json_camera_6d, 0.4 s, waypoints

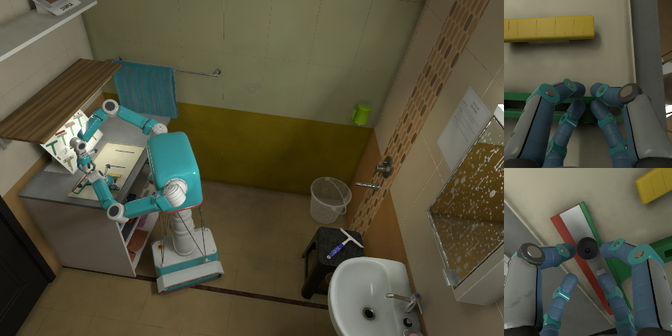R -1052 12 2048, -7 73 68, 13 69 -71, 37, tips 0 -25 123, 26 0 123, 0 25 123, -25 0 123. L -880 96 2016, 2 21 98, 82 -56 11, 13, tips 0 13 123, 13 0 123, 0 -14 123, -13 0 123. Base. Camera 1541, 7 -73 -68
{"right": {"position": [-1.052, 0.012, 2.048], "rotation": [0.988, -0.039, 0.147, 0.133, 0.687, -0.715], "gripper": 0.037, "thumb": [0.000, -0.025, 0.123], "index": [0.026, 0.000, 0.123], "middle": [0.000, 0.025, 0.123], "ring": [-0.025, 0.000, 0.123]}, "left": {"position": [-0.880, 0.096, 2.016], "rotation": [-0.574, -0.797, 0.188, 0.819, -0.564, 0.105], "gripper": 0.013, "thumb": [0.000, 0.013, 0.123], "index": [0.013, 0.000, 0.123], "middle": [0.000, -0.014, 0.123], "ring": [-0.013, 0.000, 0.123]}, "base": [0.000, 0.000, 0.000]}

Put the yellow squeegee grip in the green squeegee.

{"right": {"position": [-1.052, 0.011, 2.046], "rotation": [0.988, -0.040, 0.147, 0.134, 0.687, -0.715], "gripper": 0.037, "thumb": [0.000, -0.025, 0.123], "index": [0.026, 0.000, 0.123], "middle": [0.000, 0.025, 0.123], "ring": [-0.025, 0.000, 0.123]}, "left": {"position": [-0.880, 0.099, 2.018], "rotation": [-0.575, -0.796, 0.190, 0.818, -0.565, 0.106], "gripper": 0.014, "thumb": [0.000, 0.013, 0.123], "index": [0.013, 0.000, 0.123], "middle": [0.000, -0.015, 0.123], "ring": [-0.021, 0.000, 0.126]}, "base": [0.000, 0.000, 0.000]}
